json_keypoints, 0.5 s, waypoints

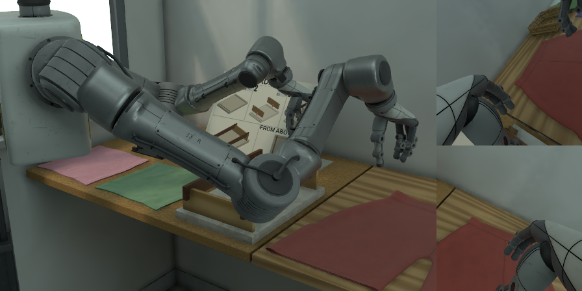R 757 -292 221, -1 0 -100, 99 14 -1, 51, tips 13 17 134, 26 84 135, 6 84 135, -11 44 71. L 692 -36 214, -4 -7 -100, -99 11 4, 51, tips 13 -17 134, 26 -85 135, 7 -85 135, -11 -43 71. Base. Camera -70 -1226 672, 37 87 -33, 92 -40 -2
{"right": {"points": [758.6, -292.1, 341.1, 722.3, -296.7, 221.5, 792.4, -286.6, 220.8], "thumb": [13.1, 17.2, 133.9], "index": [25.6, 84.2, 135.3], "middle": [6.4, 84.3, 135.3], "ring": [-10.9, 43.7, 71.5]}, "left": {"points": [697.6, -26.9, 334.0, 657.0, -31.8, 215.7, 727.8, -39.4, 213.1], "thumb": [13.1, -17.4, 134.1], "index": [25.8, -84.9, 135.0], "middle": [6.6, -85.0, 135.3], "ring": [-11.1, -43.1, 70.9]}, "base": [0.0, 0.0, 0.000]}

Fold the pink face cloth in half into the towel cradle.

{"right": {"points": [822.7, -270.5, 352.1, 787.8, -276.4, 232.2, 857.3, -264.1, 232.1], "thumb": [13.0, 17.3, 133.9], "index": [25.6, 84.1, 135.2], "middle": [6.4, 84.5, 135.4]}, "left": {"points": [732.9, -80.6, 352.5, 697.8, -86.3, 232.5, 768.1, -73.7, 232.6], "thumb": [12.6, -17.3, 134.1], "index": [25.8, -85.0, 135.0], "ring": [-11.1, -43.2, 70.6]}, "base": [0.1, 0.0, 0.000]}
